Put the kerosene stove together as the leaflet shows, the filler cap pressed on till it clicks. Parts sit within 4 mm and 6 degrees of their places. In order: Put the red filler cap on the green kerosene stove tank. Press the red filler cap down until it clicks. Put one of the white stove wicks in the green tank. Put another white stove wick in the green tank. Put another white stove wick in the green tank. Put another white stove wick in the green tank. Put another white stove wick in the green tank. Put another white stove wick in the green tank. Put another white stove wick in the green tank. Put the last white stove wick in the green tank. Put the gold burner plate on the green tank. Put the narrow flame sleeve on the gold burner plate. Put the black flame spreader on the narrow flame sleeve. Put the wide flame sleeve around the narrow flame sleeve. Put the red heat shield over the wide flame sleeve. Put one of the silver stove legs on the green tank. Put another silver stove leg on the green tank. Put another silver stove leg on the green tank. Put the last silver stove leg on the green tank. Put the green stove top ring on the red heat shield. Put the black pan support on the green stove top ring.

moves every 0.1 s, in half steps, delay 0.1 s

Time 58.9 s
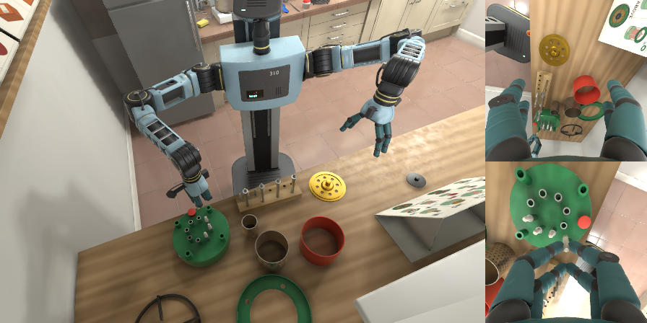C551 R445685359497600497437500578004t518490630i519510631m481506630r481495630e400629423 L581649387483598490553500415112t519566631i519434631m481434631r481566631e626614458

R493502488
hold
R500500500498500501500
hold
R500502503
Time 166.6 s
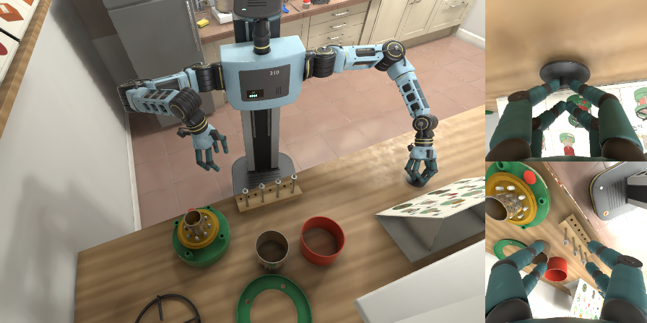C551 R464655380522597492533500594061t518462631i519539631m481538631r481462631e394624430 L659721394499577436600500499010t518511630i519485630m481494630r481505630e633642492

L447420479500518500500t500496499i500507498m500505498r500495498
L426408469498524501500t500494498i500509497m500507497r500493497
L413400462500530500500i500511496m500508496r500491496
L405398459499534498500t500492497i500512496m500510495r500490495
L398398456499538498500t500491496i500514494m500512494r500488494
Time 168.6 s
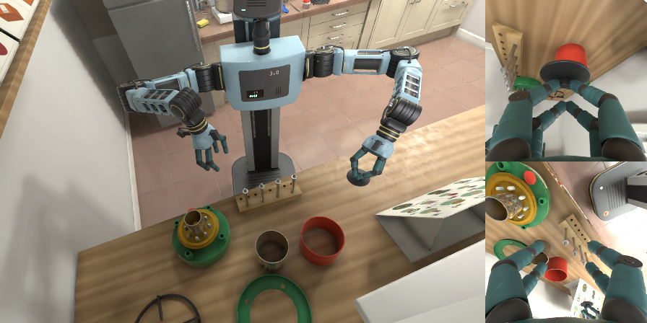C551 R463655380522597492533500594061t518462631i519539631m481538631r481462631e394624430 L574668366452577459565500424010t518511631i519485631m481495630r481506630e630631460

L357470469498534501500
L357472469498534501500e431476399
L362474470498532501500
L374476471498528501500
L393480476498524501500
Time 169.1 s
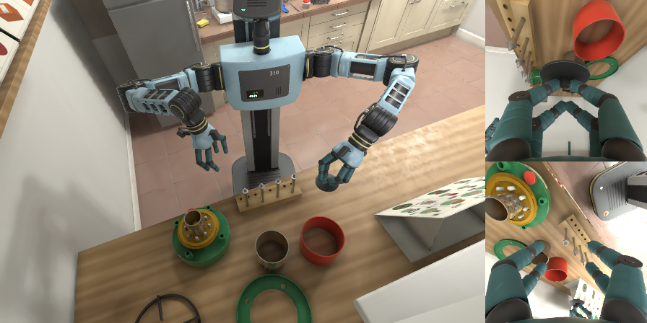C551 R463655380522597492533500594061t518462631i519539631m481538631r481462631e394624430 L546662359443577471545500411010t518511631i519485631m481495630r481506630e619626440

L417484483498518501500
L444490488498512501500
L471494495
hold
L498498501
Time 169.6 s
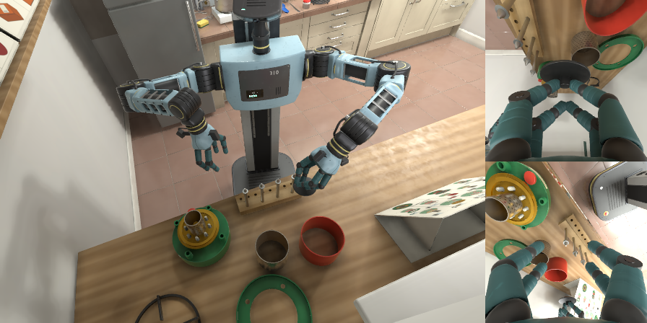C551 R463655380522597492533500594061t518462631i519539631m481538631r481462631e394624430 L529660356440577478534500406010t518511631i519485631m481495630r481506630e608625429

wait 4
L503500503
hold
hold
hold
B500499499
B500491493
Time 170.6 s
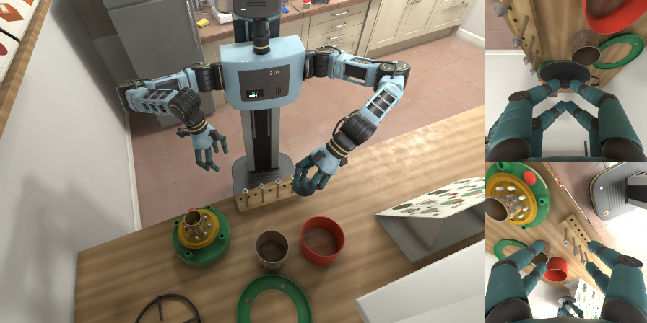C551 R463655380522597492533500594061t518462631i519539631m481538631r481462631e394624430 L529660355439576478534500406010t518511631i519485631m481495630r481506630e608625429

B500476481
L494498502 B501462470
Li500517493 B501455463
Lt500492497i500514494m500511495r500489495 B500456464
Lt500495498i500509496m500506497r500493497 B500465472
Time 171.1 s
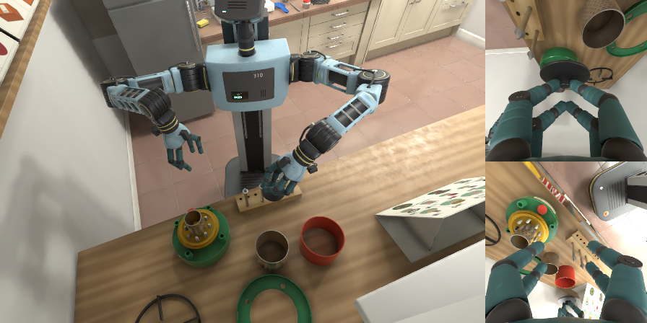C551 R437655383521597490541500591061t518462631i519539631m481538631r481462631e376624438 L500660352438577484525500403010t518511631i519485631m481495630r481506630e589625420

Lt500496499i500508497m500505498r500495498 B500481485
B504489490
Lt500494498i500510497m500507497r500493497 B511484483
Lt500493497i500512496m500509496r500491496 B520472471
Lt500492497i500513495m500511495r500489495 B526463463
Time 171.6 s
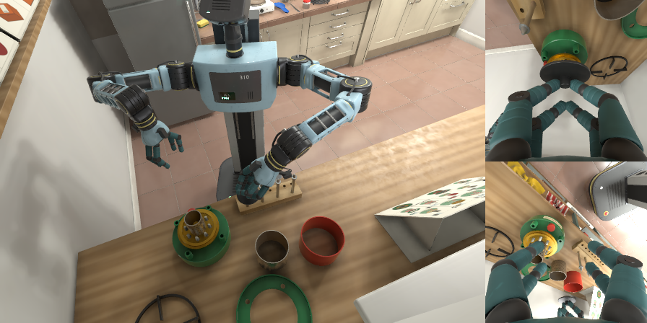C551 R418654384519597488549501587061t518462631i519539631m481538631r481462631e356624445 L479660348436576489517500401011t518512631i519485631m481494630r481506630e566625407

Lt500491496i500515494m500512494r500488494 B527462462
B521469469
Lt500494498i500510497m500507497r500493497 B512483483
Lt500496499i500507497m500505498r500495498
hold
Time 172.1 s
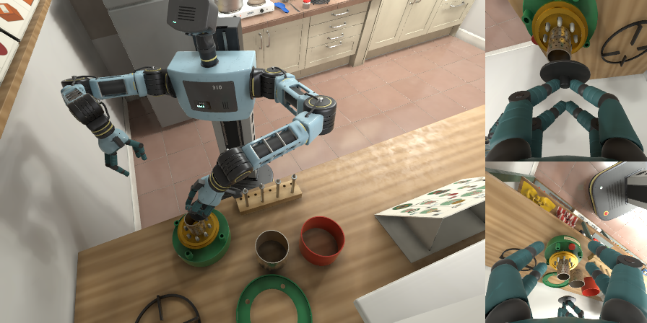C551 R392656382520597487556500583061t518462631i519539631m481538631r481462631e339624448 L449660340436577494508500400011t518512631i519485631m481494630r481506630e546625392

Li500508497
Lm500506497r500494497
Lt500493497i500510496m500508496r500492496
Li500511496m500509496r500491496
Lt500491497i500513495m500511495r500489495
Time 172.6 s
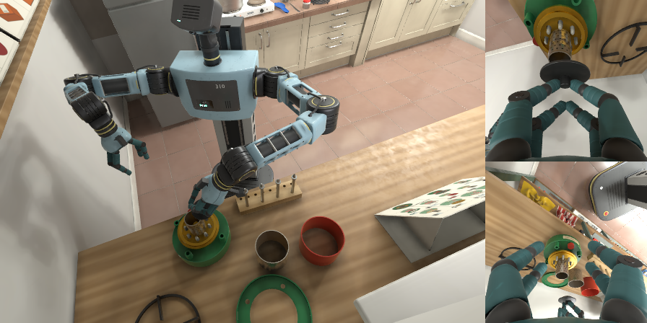C551 R393655382519597487556500583061t518462631i519539631m481538631r481462631e340624448 L451660341436577494508500400011t518512631i519485631m481494630r481506630e546625392

Lt500491496i500515494m500512494r500488494
Lt500490496i500516493m500514493r500486493
hold
Li500517493
hold
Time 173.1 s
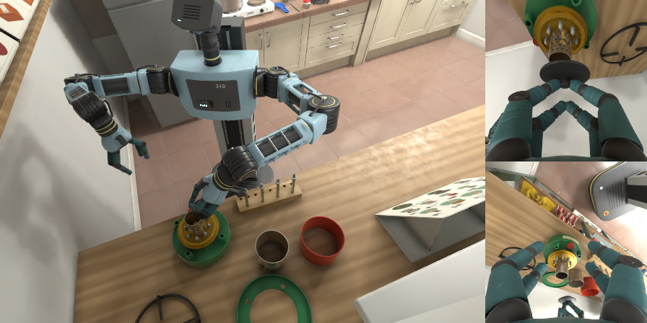C551 R394655382519597487556500583061t518462631i519539631m481538631r481462631e339624448 L451660341436576494509500400010t518511631i519485631m481494630r481506630e546625392

hold
L486496496
L470498491
L454508491500502500500
L448522499
L448540511t500493498i500512496m500509496r500491496
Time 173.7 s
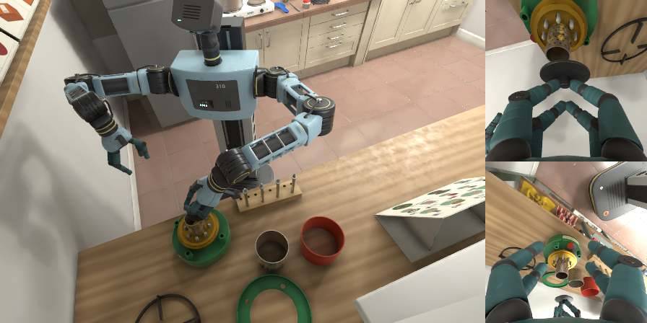C551 R394655382519597487556500583061t518462631i519539631m481538631r481462631e339624448 L447660339436577495508500400010t518511631i519485631m481494630r481506630e543625391

L452554520t500492497i500513495m500511495r500490495
L463558525t500491496i500515494m500512494r500488494
L473550524t500490496i500516493m500514493r500486493
L487532516
L494518512t500493497i500512495m500509495r500491495
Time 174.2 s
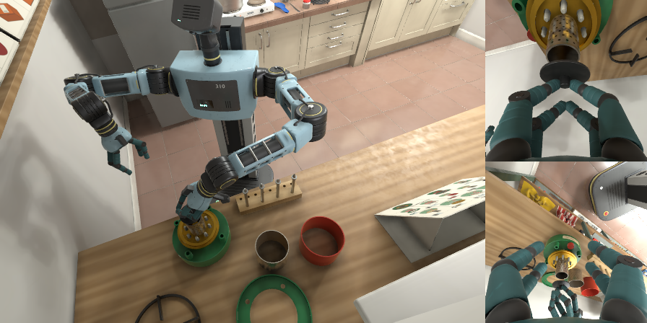C551 R394655382519597487556500583061t518462631i519539631m481538631r481462631e339624448 L438670343436577495508500400010t518511631i519485631m481494630r481506630e537628389

Lt500496499i500507498m500505498r500495498
hold
Li500508497
hold
L503502500
